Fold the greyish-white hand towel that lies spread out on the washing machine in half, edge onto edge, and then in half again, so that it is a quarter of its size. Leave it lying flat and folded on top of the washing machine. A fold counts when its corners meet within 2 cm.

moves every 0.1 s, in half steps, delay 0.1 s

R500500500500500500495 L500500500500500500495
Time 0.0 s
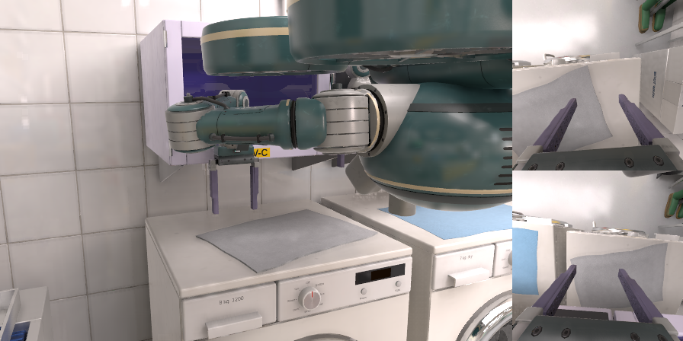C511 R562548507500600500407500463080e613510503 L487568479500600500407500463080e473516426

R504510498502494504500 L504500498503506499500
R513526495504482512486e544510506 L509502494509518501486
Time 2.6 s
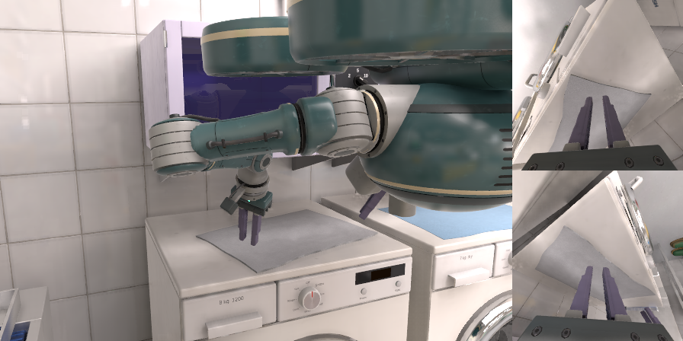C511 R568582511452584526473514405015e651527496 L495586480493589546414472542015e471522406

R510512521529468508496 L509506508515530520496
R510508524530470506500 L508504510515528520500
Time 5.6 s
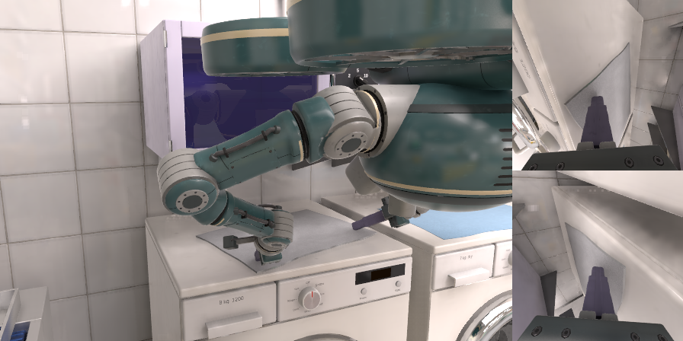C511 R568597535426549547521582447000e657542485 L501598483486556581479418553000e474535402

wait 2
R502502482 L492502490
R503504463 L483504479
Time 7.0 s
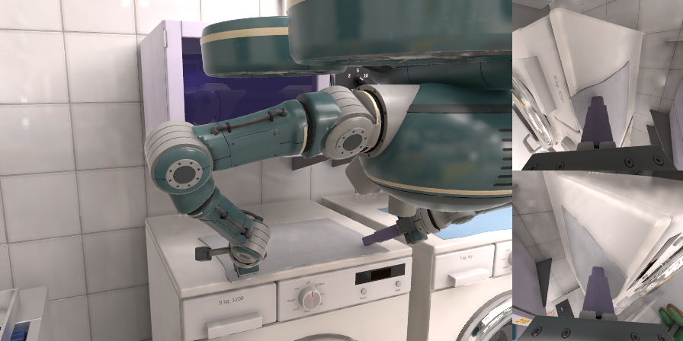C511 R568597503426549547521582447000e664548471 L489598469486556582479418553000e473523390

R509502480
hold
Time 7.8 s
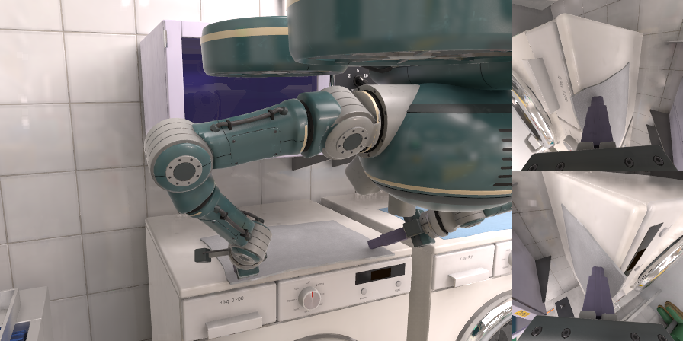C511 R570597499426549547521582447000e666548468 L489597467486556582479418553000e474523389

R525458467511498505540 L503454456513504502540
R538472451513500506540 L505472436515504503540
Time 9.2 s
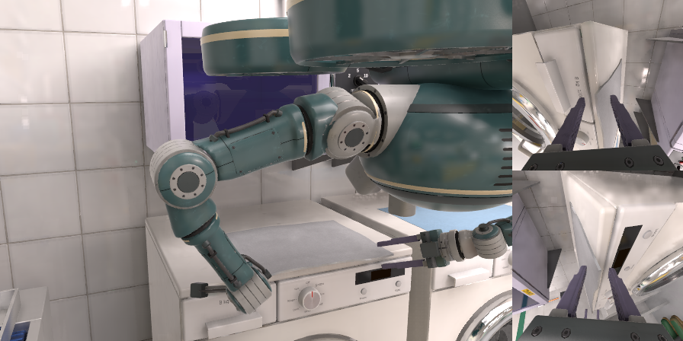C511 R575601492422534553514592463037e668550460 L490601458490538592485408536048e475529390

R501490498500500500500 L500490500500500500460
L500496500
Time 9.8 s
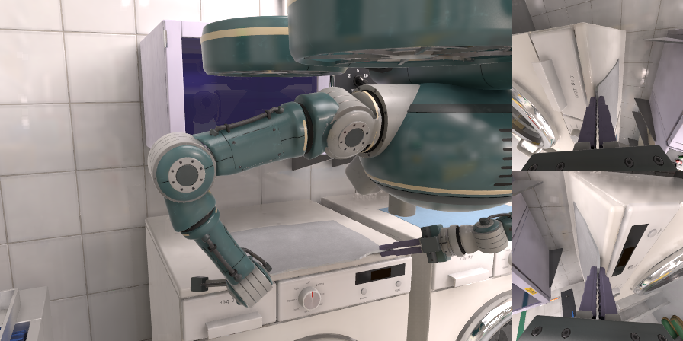C511 R575598492422534553515592463003e669549460 L490598458490538592485408536003e474527389

R501498503489500495500 L496496502488500496500
R500494507477500491500 L494492505476500493500
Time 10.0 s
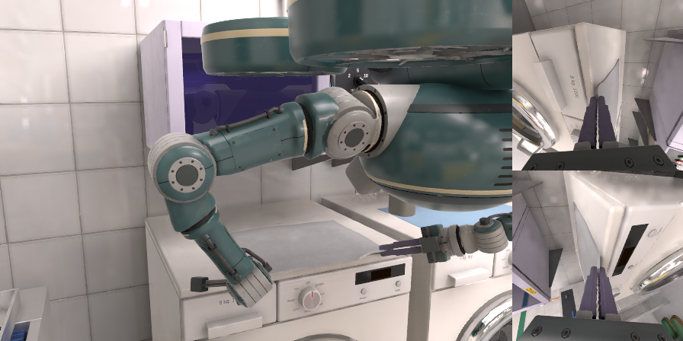C511 R575598492422534553515592463003e669549460 L490598458490538592485408536002e474527389

R499490512466500486500 L490488508463500487500
R499488512460500484500 L492488509458500483500
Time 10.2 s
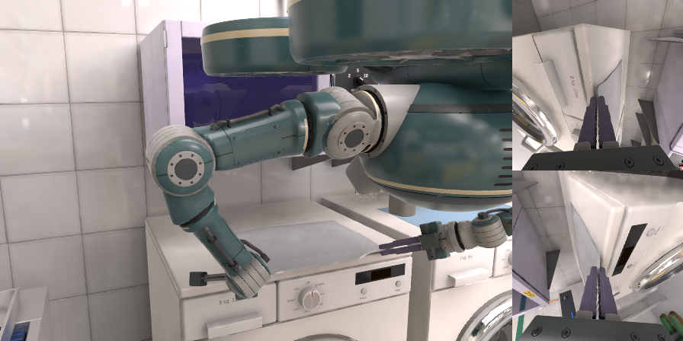C511 R575598492423539551517589457003e670547462 L490598459490545589483411543002e474523388

R500490507460500484500 L494488505461500486500
R501494506466500486500 L498490503467500487500
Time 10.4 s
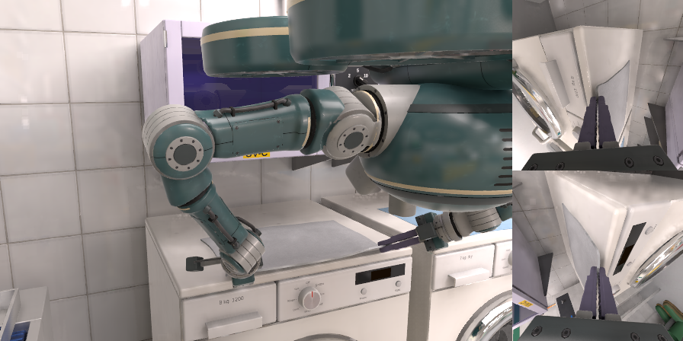C511 R575597493425546547520584449003e670544467 L489597459492554584480417552002e474516385

R502496504470500487500 L496492502472500488500
R502494504474500489500 L495494504474498489500
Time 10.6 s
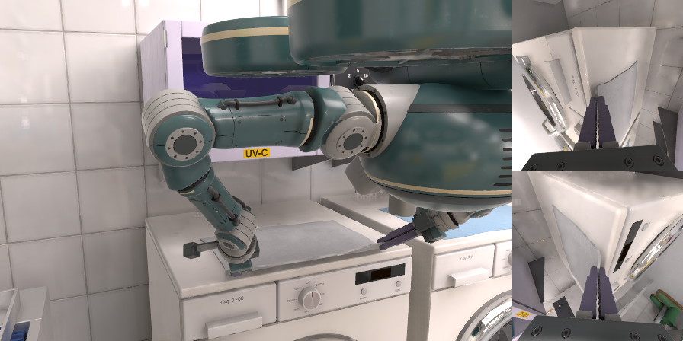C511 R574596494427555540524575439003e670541471 L489596460495565576476425562002e475513384

R501494503474500489500 L496494502474498489500
R502494504474500489500 L497494501472498491500
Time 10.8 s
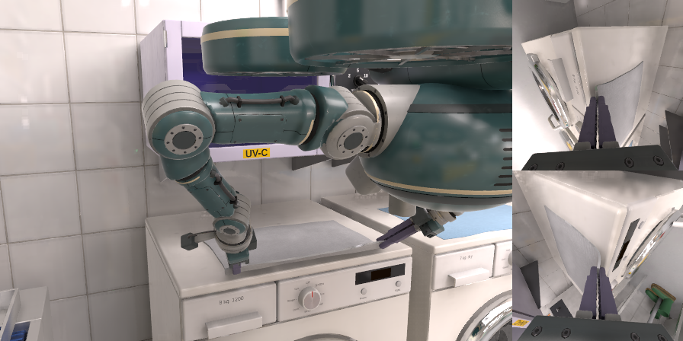C511 R574595495430563533528567431003e669538474 L488595461499573569473434570002e475510384

R501494503472500488500 L496494499472500491500
R502494501471502490500 L496494499472500491500
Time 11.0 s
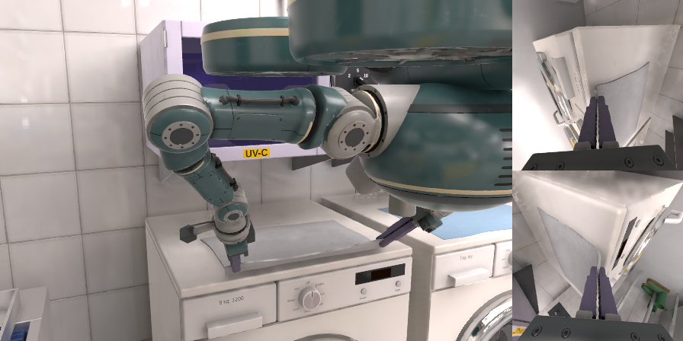C511 R574594495432568528530560426003e668536477 L488594461501578562470441575002e474508386

R503492499467502487500 L497492498469498488500
R505488496464502485500 L497488493465498488500
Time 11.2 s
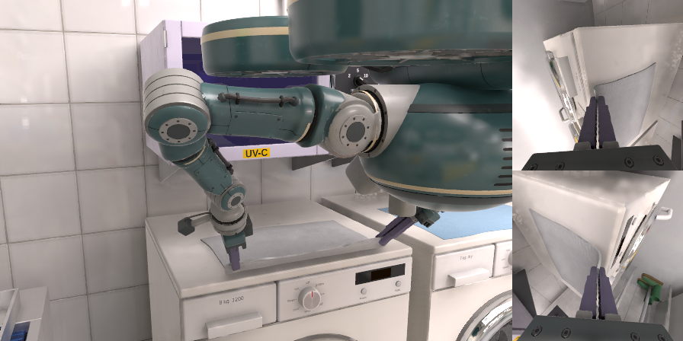C511 R574594495434571523532554422003e667535479 L488593461503582557469447579002e474507388

R506484495463500484500 L500486490461498486500
R506480492458500483500 L502482487458500483500
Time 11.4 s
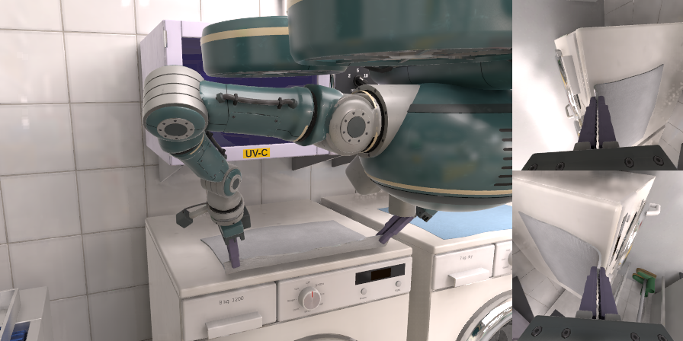C511 R575593495437576515533544416003e666533482 L488592461506587548467456584002e473506390

R507476490456500482500 L504476483455500481500
R510472482456500482500e478482529 L508472478456500482500e499604519
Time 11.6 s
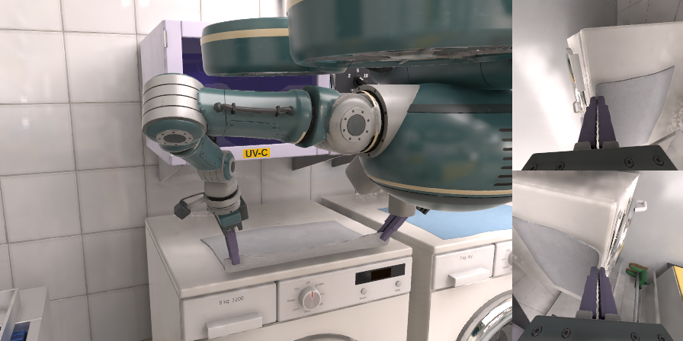C511 R575590494442581502535528411003e664531484 L488590460512593534465472589002e473510391

R513472475463500484500 L510472471461500486500e502580526
R513478470472500488500 L510478468470500491500
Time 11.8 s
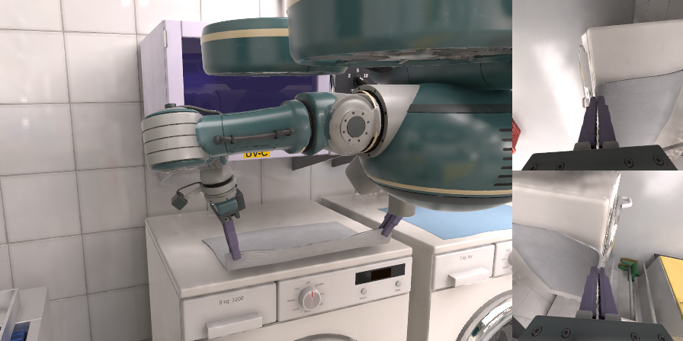C511 R575588494445583493537516408003e662530487 L489588460517596524464484592002e472521392

R513484470480500491500 L508484467479500495500
R509492480 L506492477488500496500
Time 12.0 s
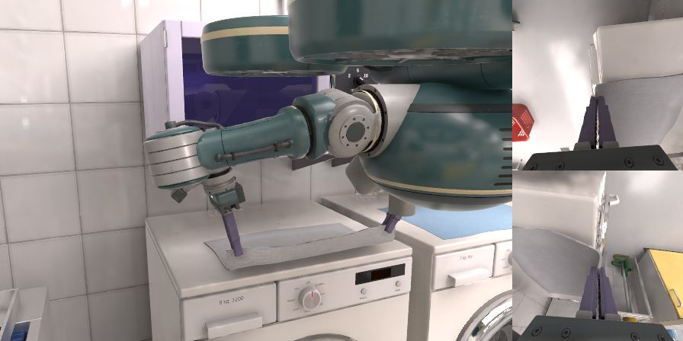C511 R577585490450585482537502407003e661528488 L490585456522597510464499593002e473525394

hold
hold
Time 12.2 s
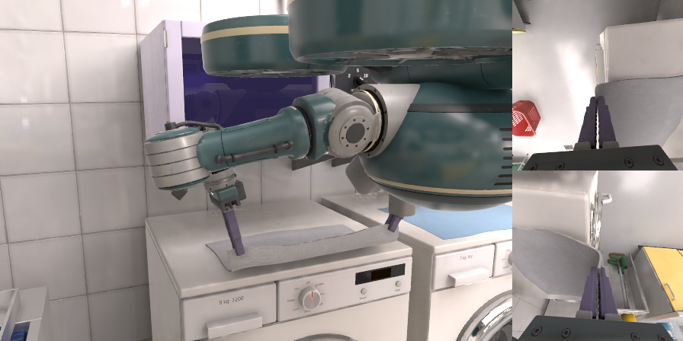C511 R578584488451585478537497407003e661528488 L491583454524597506464503593002e473525395

hold
R502498501 L498498499
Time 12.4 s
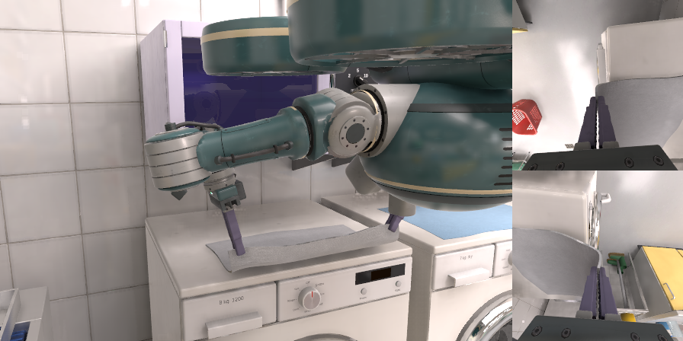C511 R578584488451585478538497407003e661528488 L491583453524597505464504593002e473525395

R502488501e500488500 L498488499e500484500
R502472501e500470500 L498470499e500466500
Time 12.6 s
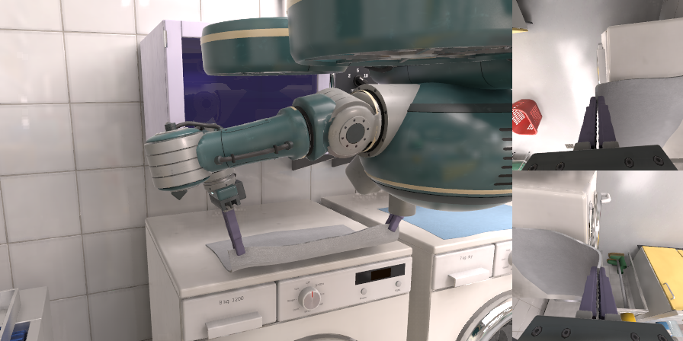C511 R578583488451585478538497407003e661528489 L491583453524597505464504593002e473525395

R502456501e500454500 L498454499e500452500
R502446501e500448500 L498444499e500446500
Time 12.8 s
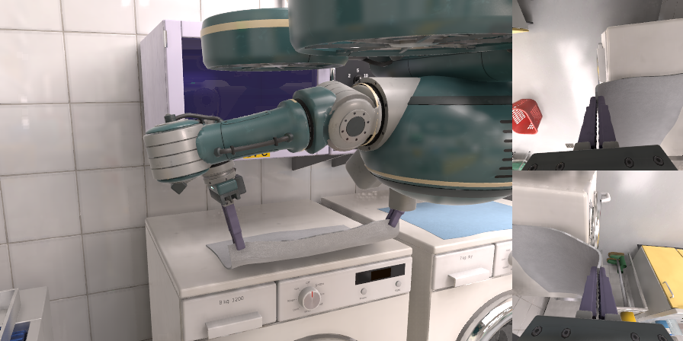C511 R578579488451585478538497407003e661525488 L491579453524597505464504593002e472522395

R502440501e500446500 L498440499e498444499
R502446501e500450500 L497446498e500448500
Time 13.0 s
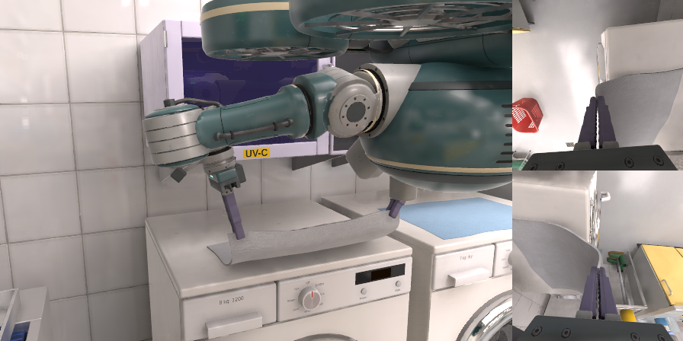C511 R578574488452585478538497407003e661520489 L491573453524597505464504593002e472517395

R502450501e500450500 L497452498e500450500
R503452499e500450500 L498454499e500450500
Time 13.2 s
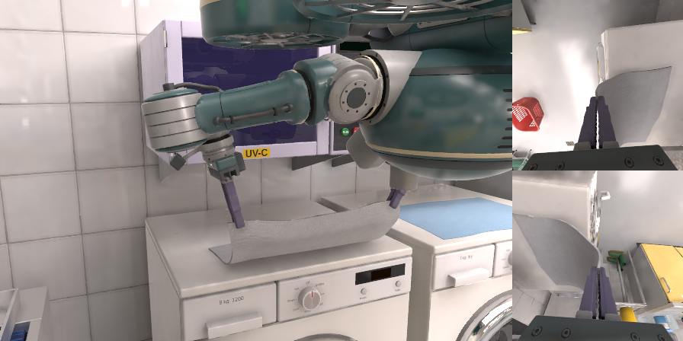C511 R578568488452585478537497407003e661515489 L491568453524597505464504593002e472512395

R502458501e500452500 L498458499e500452500
R502470501e498460499 L498468499e500458500
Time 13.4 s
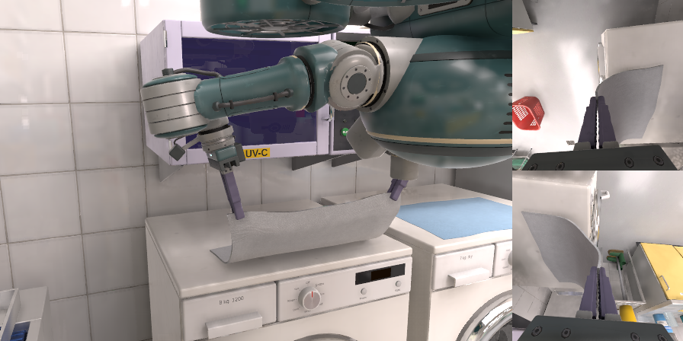C511 R578563488452585478538497407003e661510489 L491563453524597505464504593002e472507395

hold
hold
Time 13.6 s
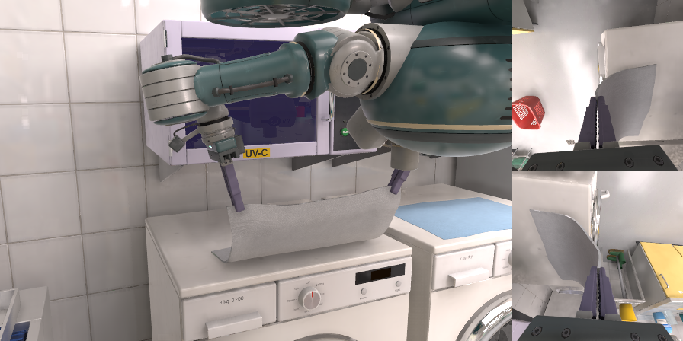C511 R578560488452585478537497407003e661506489 L491560453524597505464504593002e472502395

hold
hold
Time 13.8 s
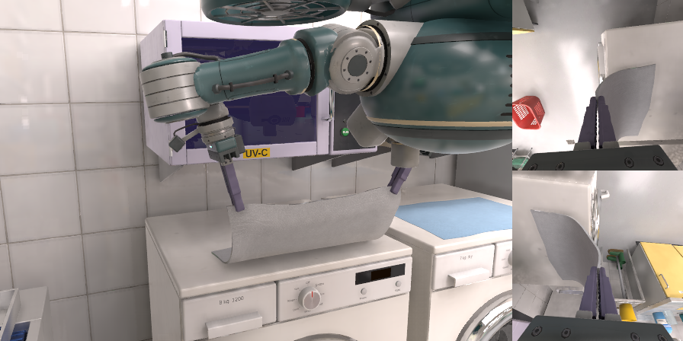C511 R578561488452585478537497407003e661505488 L491560453524597505464504593002e472502395

hold
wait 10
R495508521504502501500 L492510519505498503500
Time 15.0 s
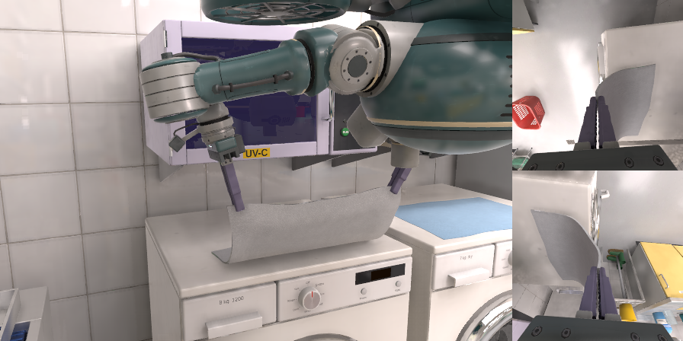C511 R578561488452585478537497407003e661505488 L491560453524597505464504593002e472502395

R489518544511502502500 L484520540510498507500
R484532566515502506500 L477532565518498510500
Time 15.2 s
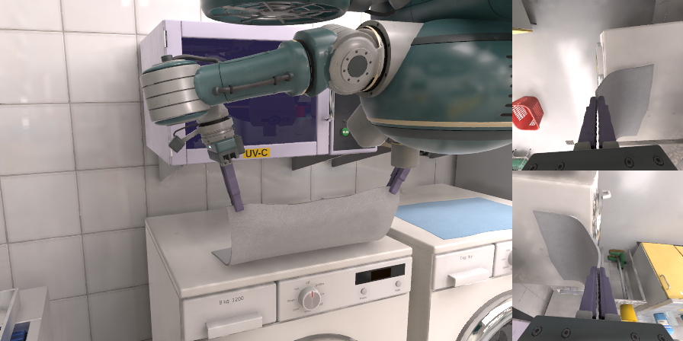C511 R577561490451585479537499407003e661505489 L490561455524597507463502593002e473502395

R480542578520502506500 L471542577522500510500
R478550585523502509500 L468550585525500513500
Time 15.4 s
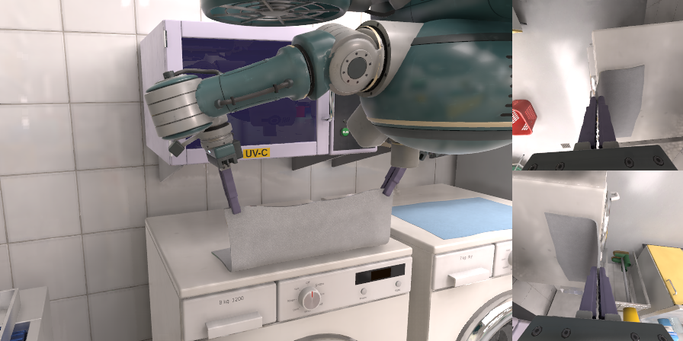C511 R575564496449584484537505407003e659507489 L488564462521597513463496593002e473507398

R476556588528502509500 L467556587529498515500
R478560585528502509500 L471560582530498516500
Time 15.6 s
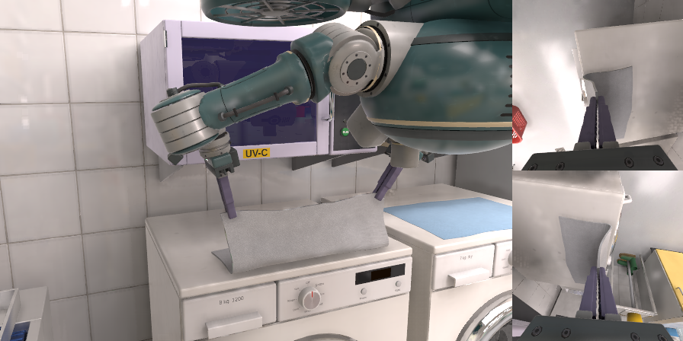C511 R573569504446584490537513408003e657509490 L486569470518596521464487592002e475513401

R479566580528502509500 L471566577530498513500
R483570574524502507500 L474568567524500511500
